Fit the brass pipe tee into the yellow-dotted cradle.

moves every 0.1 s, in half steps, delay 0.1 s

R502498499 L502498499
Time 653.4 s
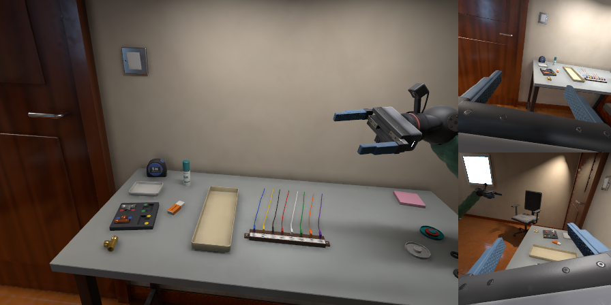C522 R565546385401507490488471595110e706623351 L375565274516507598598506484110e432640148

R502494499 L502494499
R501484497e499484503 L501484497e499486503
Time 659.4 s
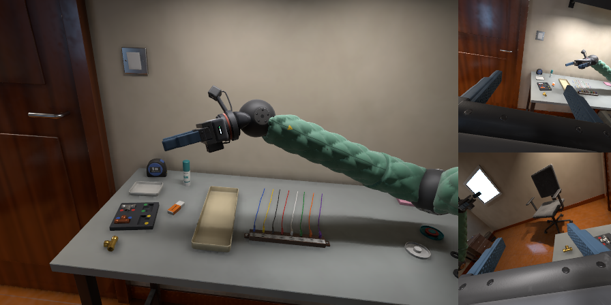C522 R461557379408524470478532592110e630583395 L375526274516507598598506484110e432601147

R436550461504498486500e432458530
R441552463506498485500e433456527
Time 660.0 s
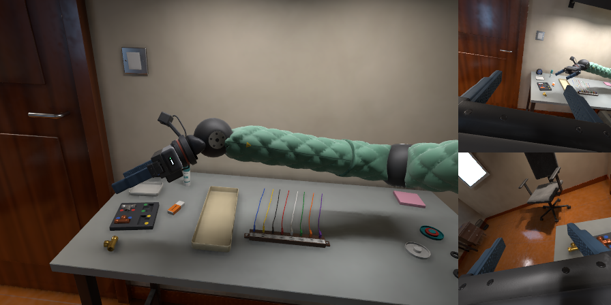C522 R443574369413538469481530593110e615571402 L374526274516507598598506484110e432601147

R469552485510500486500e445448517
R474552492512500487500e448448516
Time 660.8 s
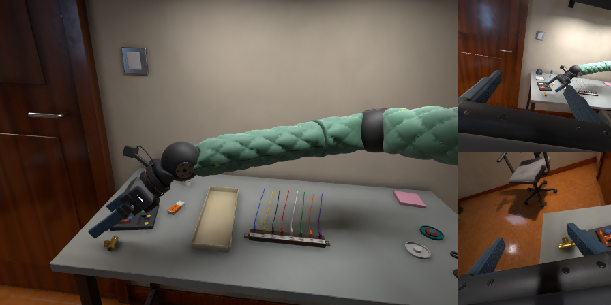C522 R431597368422559479486517598110e596547409 L375526274516507598598506484110e432601147

R499530522512502492500e465458504
R501528521512502492500e467460503
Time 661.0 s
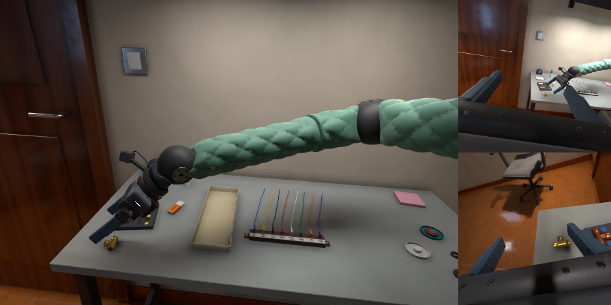C522 R430601370424563482488513598110e593543409 L375526274516507598598506484110e432601147

R502524523510502492500e469460502
R502520525509502495500e473466501
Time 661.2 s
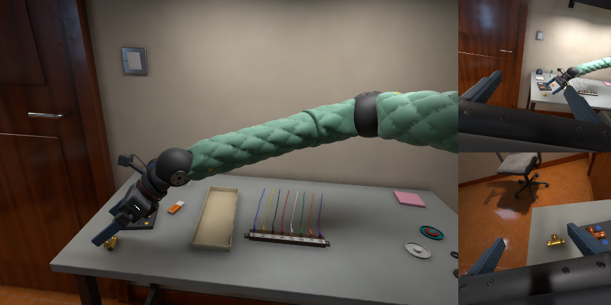C522 R430604372425565485488510599110e592540410 L375526274516507598598506484110e432601147

R504514524509502495500e477472500
R505514520509502495500e474474498
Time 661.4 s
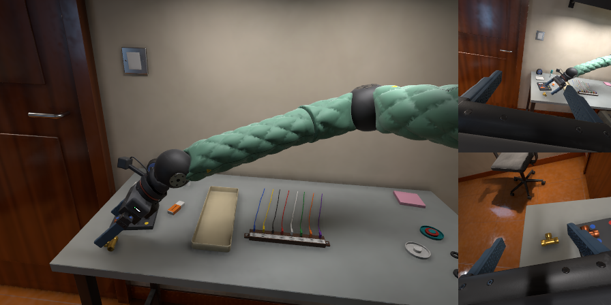C522 R430607375427567488489506599110e589535410 L374526274516507598598506484110e432601147

R507512519507502495500e478476499
R505508515507502495500e480482498
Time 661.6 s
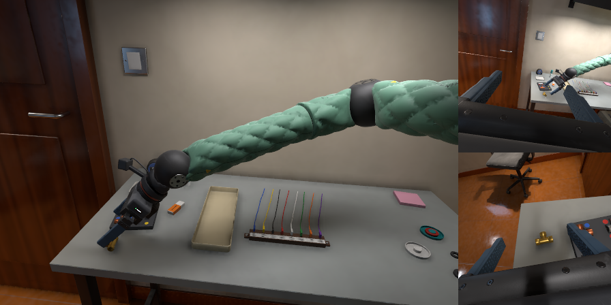C522 R430608378428569490490504599110e588532410 L375526274516507598598506484110e432601147

R505506513e478486497
R503504509504500499500e482488498
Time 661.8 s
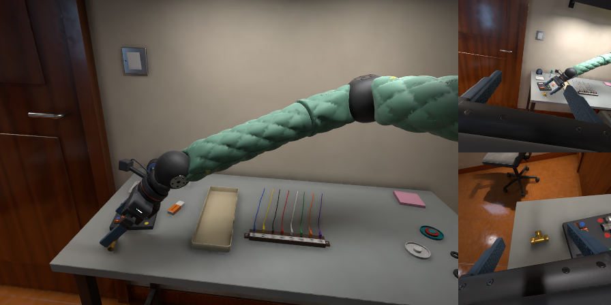C522 R431609379429570492491502600110e587530410 L375526274516507598598506484110e432601147

R505500507504500499500e484494497
R503498503e489498498
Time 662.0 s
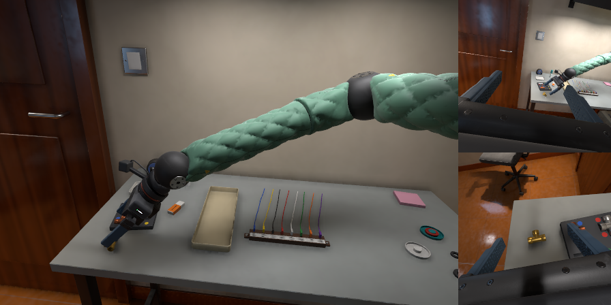C522 R431610380429570493491501600110e587530410 L375526274516507598598506484110e432601147

Re489500498
hold
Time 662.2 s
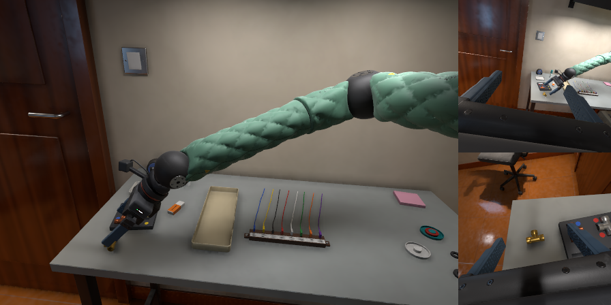C522 R431610381430571494491500600110e587529410 L375526274516507598598506484110e432601147

hold
R504498499
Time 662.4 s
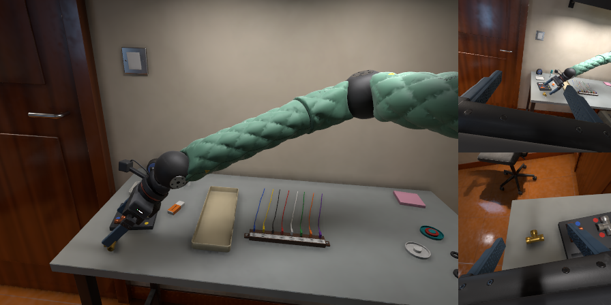C522 R431610381430571494491500600110e587529410 L375526274516507598598506484110e432601147

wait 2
R506496498
hold
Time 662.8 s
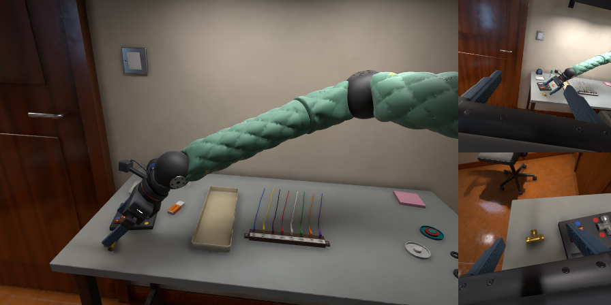C522 R431610381430571494491500600110e587529410 L375526274516507598598506484110e432601147

R506496498
R504496499
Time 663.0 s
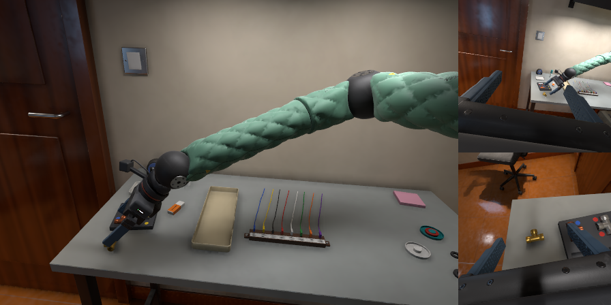C522 R431610381430571494491500600110e587529410 L375526274516507598598506484110e432601147

hold
R502496499500500500460
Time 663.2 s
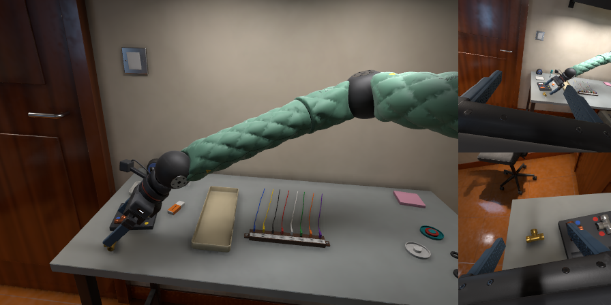C522 R431610381430571494491500600110e587529410 L375526274516507598598506484110e432601147

R499502496500500500460
R494510494500500500460
